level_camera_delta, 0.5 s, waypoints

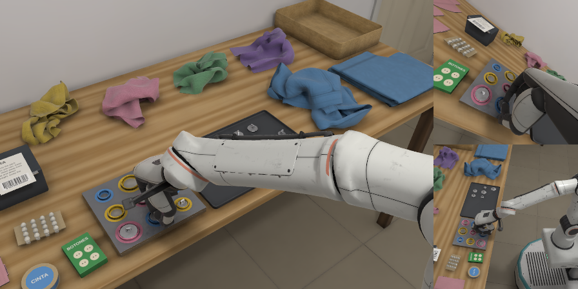R -120 726 603, 1 100 -1, -52 1 85, 0, tips 24 52 154, 26 77 157, 9 63 92, -14 60 82, -31 59 74. Camera 1529, 1 65 76, 100 -2 0

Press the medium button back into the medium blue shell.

R495483508500500500504t500496500i499507500m500500506r500500505l500498505
